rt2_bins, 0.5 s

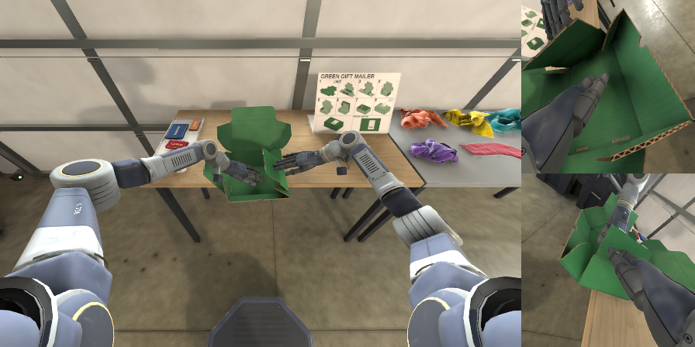R 587 -153 836, 4 17 -99, 18 97 17, 29, tips 55 104 74, 27 144 96, 5 152 104, -18 142 102, -39 123 85. L 581 96 781, -2 10 -100, -30 95 10, 29, tips 56 -104 75, 27 -143 97, 5 -153 102, -18 -144 97, -41 -124 83. Base. Head 0 49. Camera 111 0 1401, 66 0 -75, 0 -100 0

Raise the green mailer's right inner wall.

0 111 71 162 143 126 93 175 128 128 128 128 128 128 128 127 127 128 128 128 128 128 128 128 128 128 128 128 128 217 128 128 128 128 128 128 128 128 128 128 128 128 128 128 128 128 128 128 128 128
